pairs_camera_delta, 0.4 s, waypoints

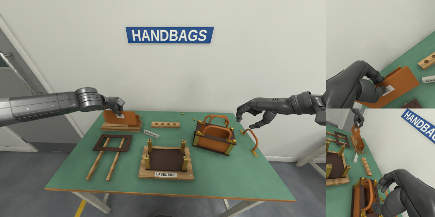R 330 54 432, -12 70 71, -66 -58 47, 31, tips 15 23 125, 24 70 126, 6 69 125, -10 40 66, -21 39 59. L -238 24 595, 1 67 74, -5 74 -67, 0, tips 15 -41 124, 24 -52 126, 6 -52 125, -10 -43 55, -22 -42 51. Base. Camera 1409, 0 -79 -61

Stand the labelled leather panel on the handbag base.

R: position x=+0 y=+0 z=+0 thumb thumb_x=+0 thumb_y=+0 thumb_z=+0 index index_x=-1 index_y=+0 index_z=+0 middle middle_x=+0 middle_y=+0 middle_z=+0 little little_x=+0 little_y=+0 little_z=+0 | L: position x=+118 y=+38 z=-88 thumb thumb_x=+8 thumb_y=-46 thumb_z=-33 index index_x=-8 index_y=+29 index_z=-17 middle middle_x=-2 middle_y=+22 middle_z=-15 ring ring_x=+0 ring_y=+1 ring_z=+0 little little_x=+0 little_y=+0 little_z=+0 | base forward=+0 left=+0 turn_left=+0.0
